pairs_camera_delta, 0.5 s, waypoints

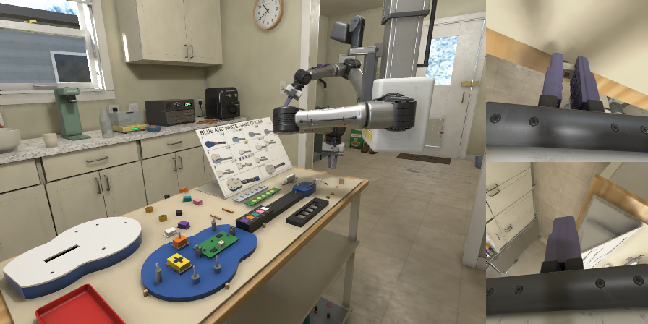R 256 -343 1572, -48 80 37, 84 54 -8, 0. L 424 12 1265, 3 96 27, -92 -8 38, 13. Base. Camera 436, -3 -96 -27

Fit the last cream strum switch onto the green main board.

R: position x=+0 y=+0 z=+0 | L: position x=-122 y=+10 z=-136 rotation rx=+0.1 ry=+4.0 rz=+1.1 grip=-13 | base forward=+0 left=+0 turn_left=+0.0
